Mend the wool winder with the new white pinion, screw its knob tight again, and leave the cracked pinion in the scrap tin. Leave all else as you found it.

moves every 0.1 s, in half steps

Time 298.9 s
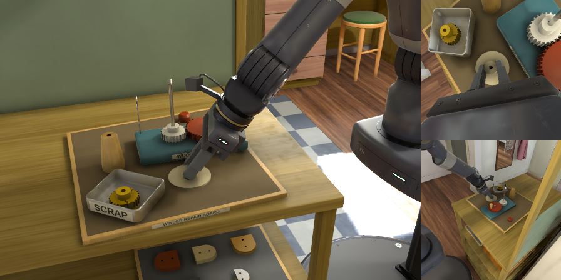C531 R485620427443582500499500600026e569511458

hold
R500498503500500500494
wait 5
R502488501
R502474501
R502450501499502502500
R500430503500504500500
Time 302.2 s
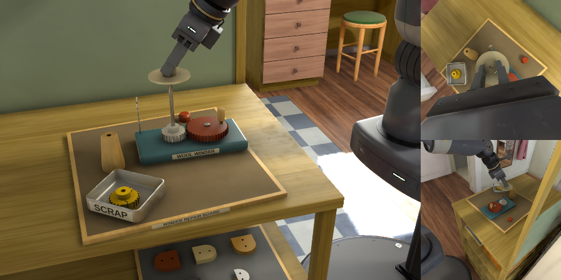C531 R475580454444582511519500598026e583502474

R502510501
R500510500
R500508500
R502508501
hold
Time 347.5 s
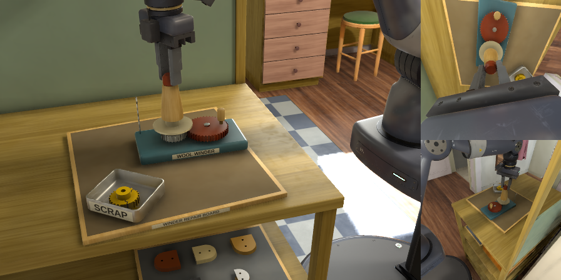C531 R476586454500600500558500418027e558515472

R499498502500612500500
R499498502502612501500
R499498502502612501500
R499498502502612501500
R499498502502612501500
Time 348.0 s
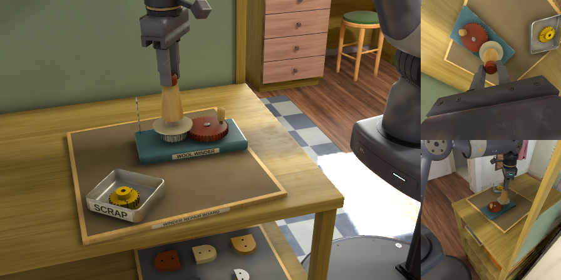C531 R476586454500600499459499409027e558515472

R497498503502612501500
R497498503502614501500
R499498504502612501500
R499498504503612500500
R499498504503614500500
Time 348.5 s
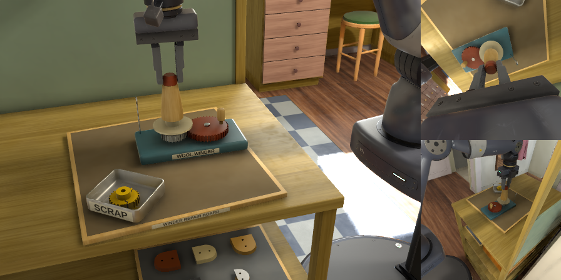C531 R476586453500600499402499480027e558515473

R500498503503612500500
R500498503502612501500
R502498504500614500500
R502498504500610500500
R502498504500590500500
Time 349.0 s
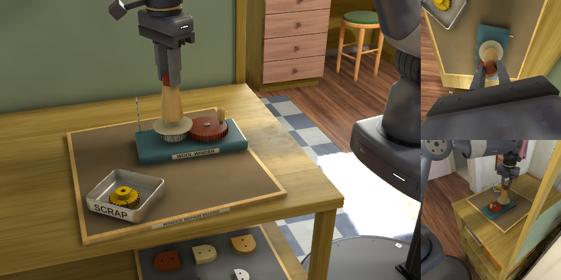C531 R476586454499600499439500580027e558515472

R502498504500568500500
R502498504500538500500
hold
hold
hold
R503498503501500498510
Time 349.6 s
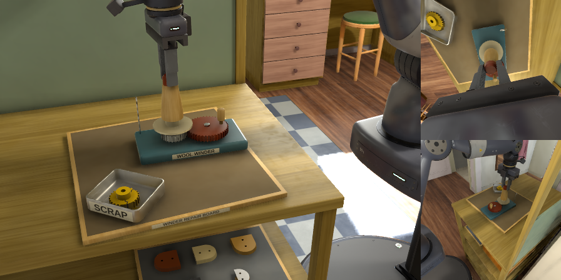C531 R476586454499600499460500592027e558515473

R503498503501500498509
R502498501500498500500
hold
R502498501500488500500
R502498501500472500500
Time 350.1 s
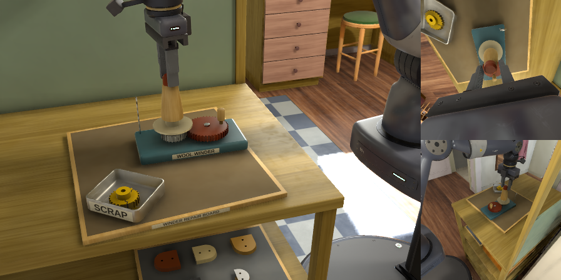C531 R476586454500600500457500590036e558515472

R502500501500444500500
R502500501500412500500
R502498501500394500500
R502498501499388502500
R502498501499388502500
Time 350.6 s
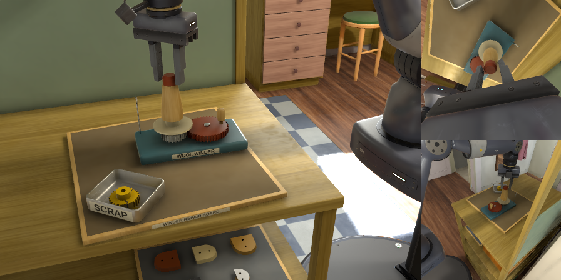C531 R476586454499600500405499533036e558515472

R502498501500388500500
R502498501501388498500
R503500500500388500500
R503500500498388499500
R502498501498386499500
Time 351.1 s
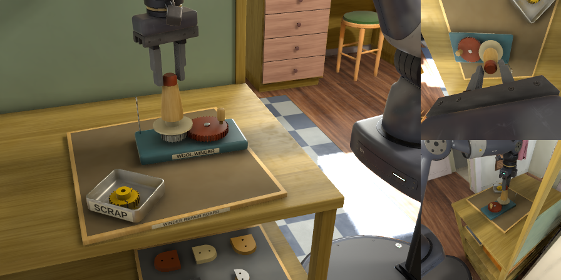C531 R476586454499600500424499435036e558515472

R500498503500388500500
R502498501500388500500
R503498500500388500500
R502498501500388500500
R502498501500388500500
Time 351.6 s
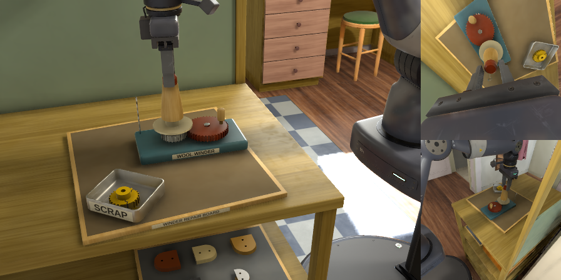C531 R476586454499600500518500402036e558515472

R502498501500388500500
R502500501500388500500
R502500501500388500500
R502498501500388500500
R502498501500386500500
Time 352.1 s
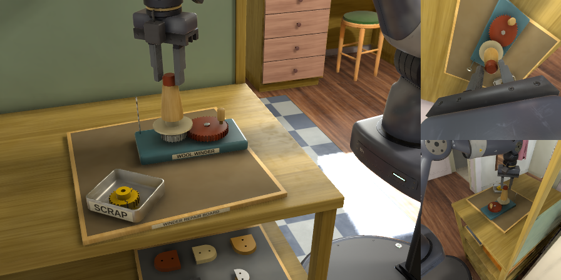C531 R476586454499600500594501466036e558515472

R502498501500386500500
R502498501500388500500
R502498501500404500500
R502498501500428500500
R502500501500456500500
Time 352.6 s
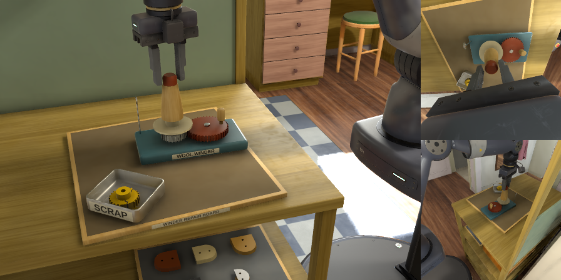C531 R476586454499600500584501554036e558515472

R502500501500482500500
hold
hold
R503498500500502500464
hold
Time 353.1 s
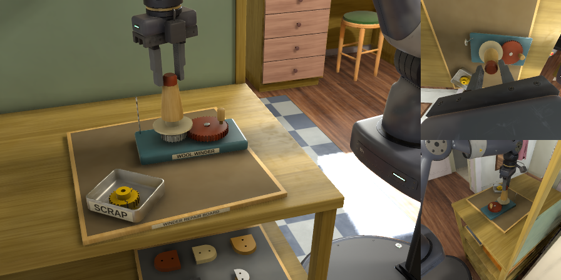C531 R476586454499600500580501561036e558515472

R502498501
hold
hold
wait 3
R502498501500518500505
R502498501500540500500
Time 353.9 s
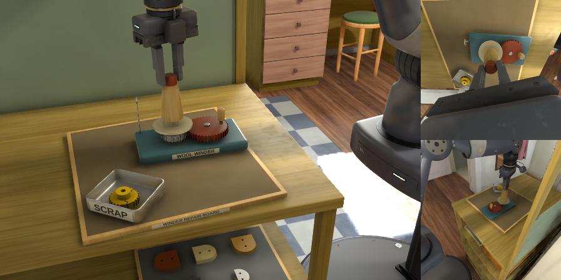C531 R476586454500600500583500556028e558515472

R502498501499570502500
R502498501499596502500
R502498501500608500500
R502498501500610500500
R502498501500612500500
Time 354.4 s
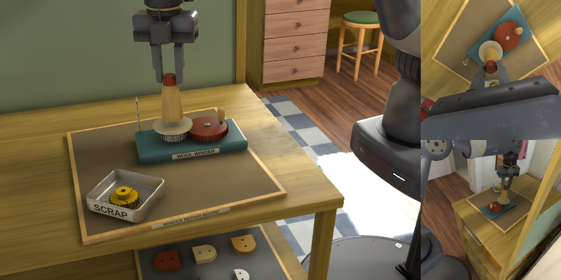C531 R476586454499600500597500476028e558515472

R500498503500612500500
R500498503500608500500
R500498503500610500500
R499498502500610500500
R499498502500612500500
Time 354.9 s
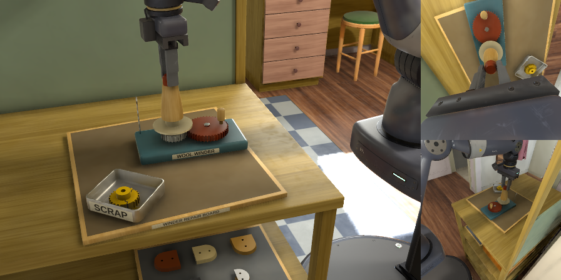C531 R476586454500600499529500404028e558515472

R500498503502610501500
R500498503502612501500
R500498503502610501500
R500498503500606500500
R500498503500582500500
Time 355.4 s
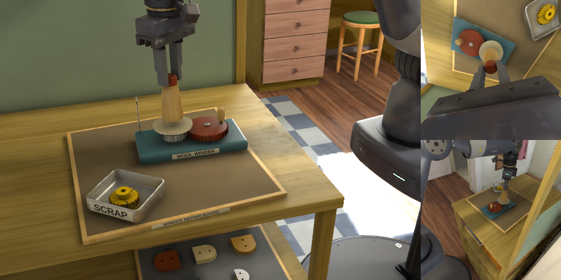C531 R476586454500600499435499424028e558515472

R500498503500556500500
R500498503502528501500
hold
R500498503500502500500
R500498503500500500500
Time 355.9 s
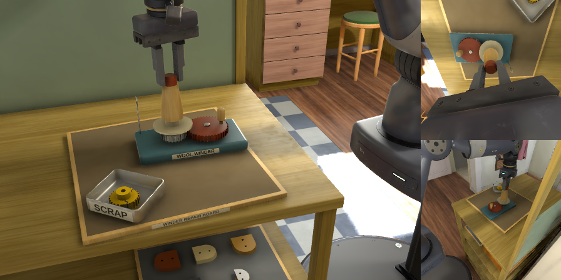C531 R476586454499600499417499444028e558515472

R500498503500500500490
R500498503500510500500
R500498503500526500500
R500498503500546500500
R500498503500560500500
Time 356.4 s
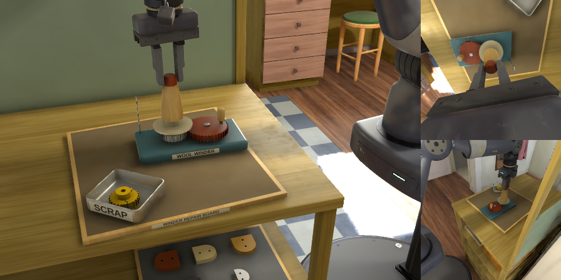C531 R476586454499600499408499462028e558515472

R500498503500552500500
R500498503500536500500
R500498503500518500500
hold
hold
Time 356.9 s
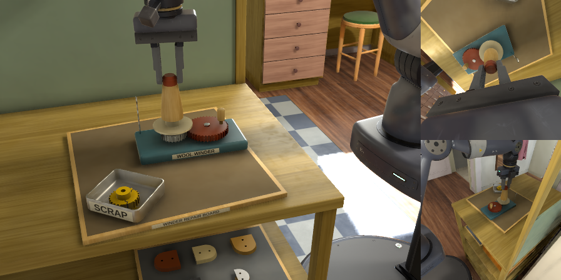C531 R476586454499600499401499490028e558515473

R500498503500512500500
R500498503500526500500
R500498503500546500500
R500498503502560501500
R500498503502552501500
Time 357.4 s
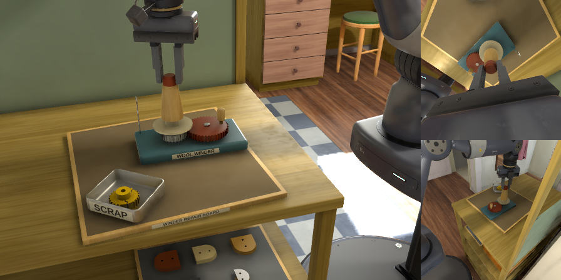C531 R476586454499600499402499522028e558514473

R500498503500536500500
R500498503500518500500
hold
hold
R500498503500512500500
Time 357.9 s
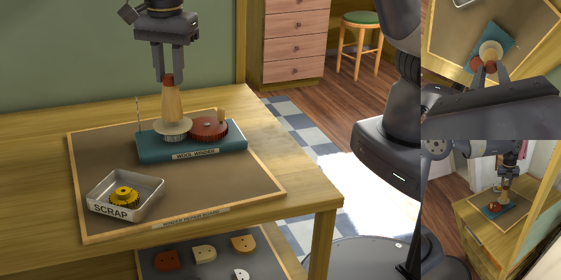C531 R476586454499600499407500538028e558515472

R500498503500526500500
R500498503500546500500
R500498503500560500500
R500498503500554500500
R500498503500536500500
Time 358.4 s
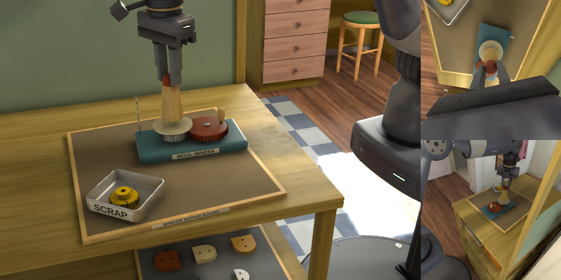C531 R476586454499600499430500571028e558514473

R500498503500518500500
hold
hold
R500498503500514500500
R500498503500530500500
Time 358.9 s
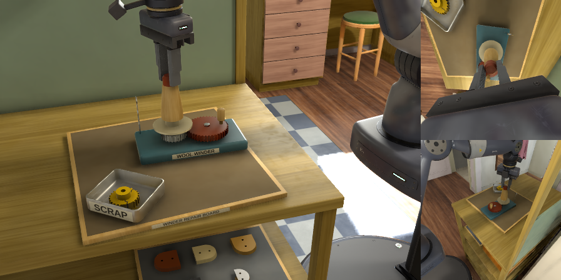C531 R476586454499600499437500578028e558514473

R500498503500536500500
R500498503500534500500
R500498503500522500500
hold
hold
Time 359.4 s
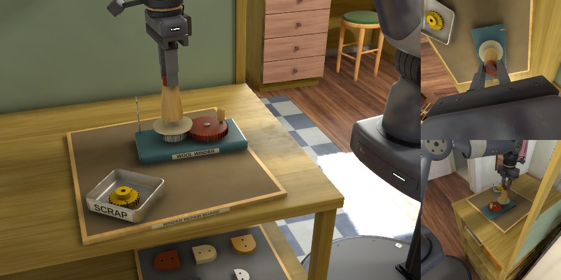C531 R476586454499600499460500591028e558515473

R500498503500500500510
R500498503500500500508
hold
hold
R503500500500496500500
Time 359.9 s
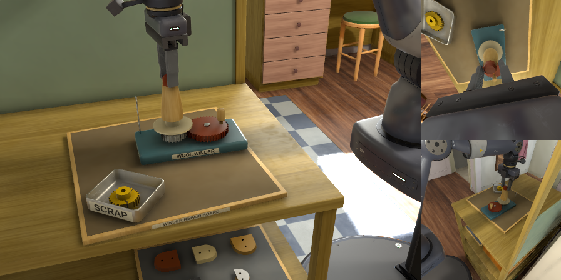C531 R476586454499600499460500592036e558515473

R503500500500482500500
R502498501500462500500
R502498501500434500500
R502498501500410500500
R502498501500400500500
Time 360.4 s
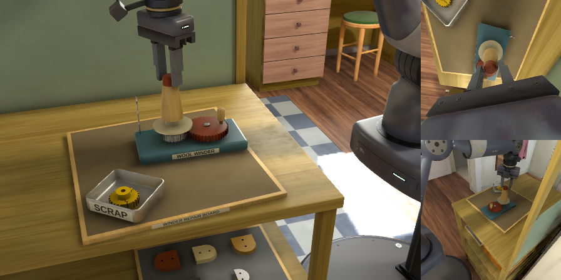C531 R476586454500600500429500570036e558515472

R502498501500398500500
R502498501500396500500
R503498500500396500500
R503498500500396500500
R502498501498398499500
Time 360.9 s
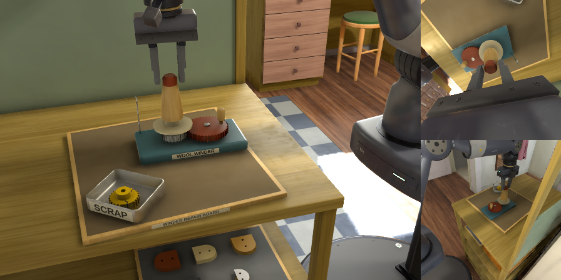C531 R476586454499600500404499473036e558515472

R502500501498398499500
R502500501500402500500
R502498501500422500500
R502498501500448500500
R502498501500474500500
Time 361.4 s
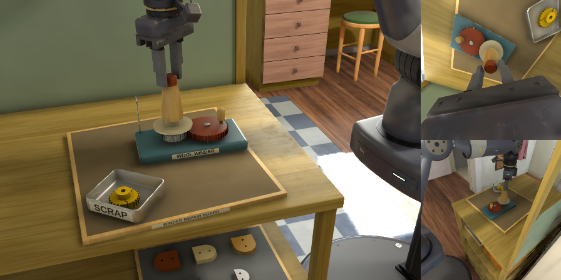C531 R476586454500600500446500416036e558515472

R502498501
hold
R502500501500500500465
hold
R502498501
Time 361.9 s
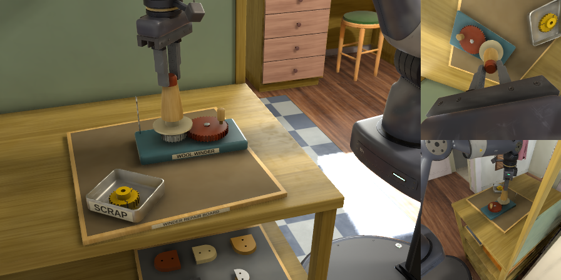C531 R476586454500600500453500412028e558515472

hold
hold
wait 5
R502496501499512502500
R502496501499528502500
R502496501500546500500
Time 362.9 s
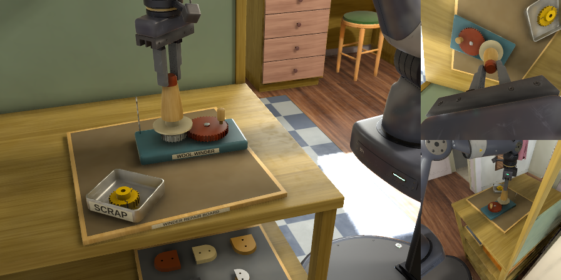C531 R476586454499600500441500419028e558515472

R502496501500560500500
R502496501500554500500
R502496501500538500500
R502498501500520500500
hold
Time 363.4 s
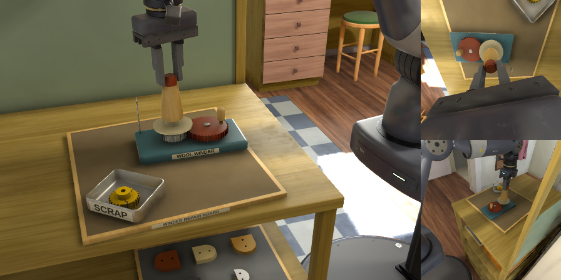C531 R476586454500600500417500444027e558515472

hold
R503498500500516500500
R503498500500532500500
R502498501500540500500
R502498501499536502500
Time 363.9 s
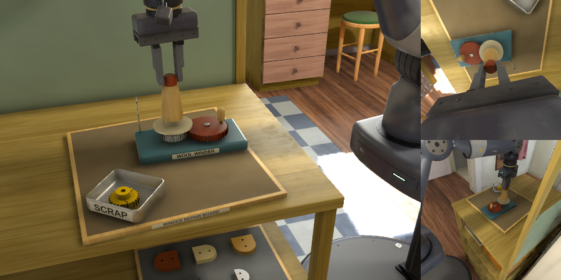C531 R476586454500600500407500463027e558515472

R502498501499524502500
hold
hold
R502498501502502501524
hold
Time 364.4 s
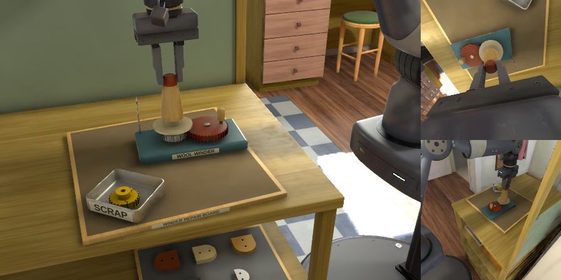C531 R476586454499600500405499468032e558515472

R502498501500502500500
hold
hold
hold
R502498501
R502490501
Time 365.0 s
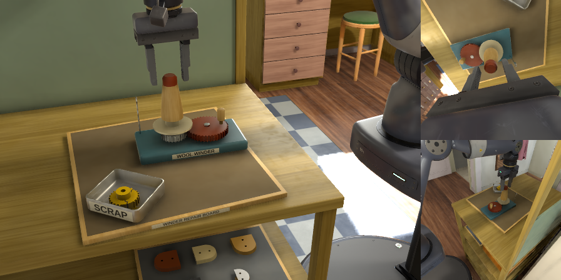C531 R476586454500600500405500469050e558515472

R502480501
R502466501
R509452502
R526446506
R545448511
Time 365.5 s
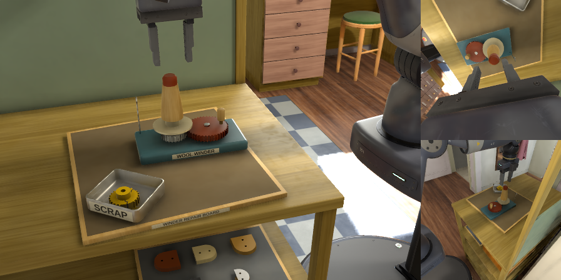C531 R479575455499600500405499469050e561512473

R554458513
R551474513
R537486509
R523490506
hold
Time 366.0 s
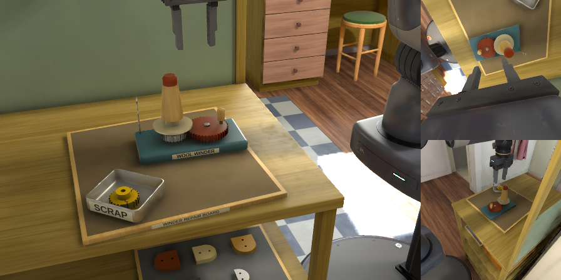C531 R489570457499600500405499469050e572506475

R506498502
hold
hold
hold
hold
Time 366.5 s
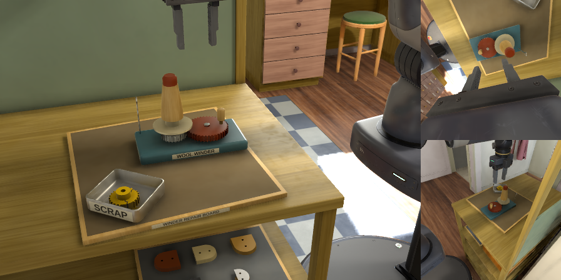C531 R490570457500600500405499469050e572506476

hold
hold
hold
hold
hold
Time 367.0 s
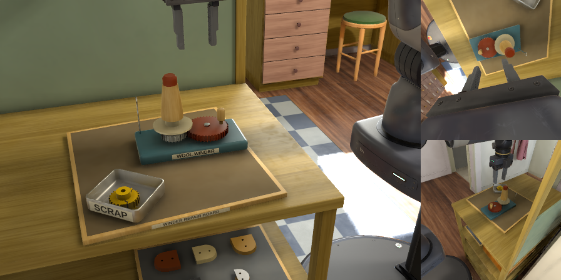C531 R490570457500600500405500469050e572506476

done
